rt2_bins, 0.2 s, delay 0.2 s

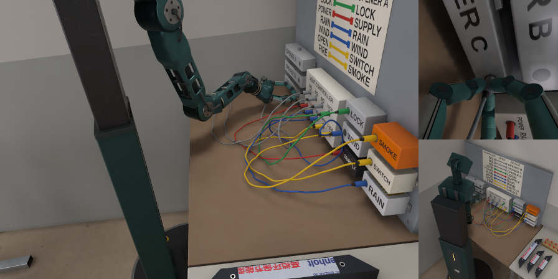R 598 161 57, 90 -35 -26, -8 -72 68, 9, tips 0 -13 151, 10 6 151, -11 6 151. Base. Camera -56 -872 605, 21 83 -52, 94 -31 -11

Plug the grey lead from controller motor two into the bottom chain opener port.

0 127 128 128 128 128 128 239 128 128 128 128 128 128 128 128 128 128 128 128
